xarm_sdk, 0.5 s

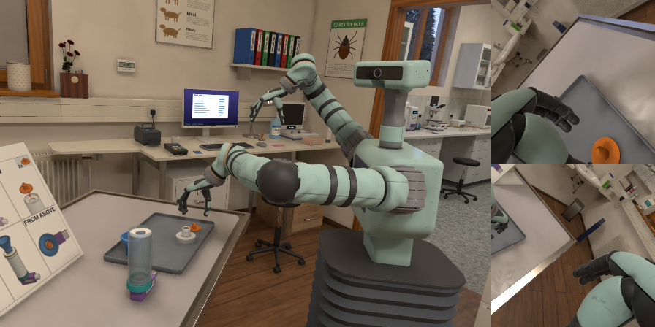R 381 -139 321, 0 0 -100, 100 0 0, 81, tips 13 -10 103, 18 89 104, 3 90 105. L 562 68 60, 0 0 -100, -100 8 0, 50, tips 13 -8 105, 17 -69 105, 3 -70 106. Base. Camera 364 1076 471, 6 -97 -24, -99 -8 9
right.set_servo_cartesian([381.0, -139.1, 321.4, -179.9, -0.2, 90.1])
right.set_gripper_position(850)
right.move_thumb(12.6, -10.3, 103.3)
right.move_index(17.8, 89.0, 104.3)
right.move_middle(3.4, 89.6, 105.3)
left.set_servo_cartesian([561.6, 67.8, 60.1, -180.0, 0.0, -94.6])
left.set_gripper_position(525)
left.move_thumb(12.9, -7.6, 104.7)
left.move_index(17.4, -69.4, 105.3)
left.move_middle(3.0, -70.5, 105.6)
base.move(0.0, 0.0, 0.0)

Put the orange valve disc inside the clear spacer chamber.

right.set_servo_cartesian([381.2, -139.2, 321.3, -179.8, -0.2, 90.1])
left.set_servo_cartesian([561.0, 69.3, 22.0, -180.0, 0.0, -94.6])
left.set_gripper_position(300)
left.move_thumb(13.0, -18.5, 104.3)
left.move_index(17.4, -59.2, 105.4)
left.move_middle(3.0, -59.2, 105.6)
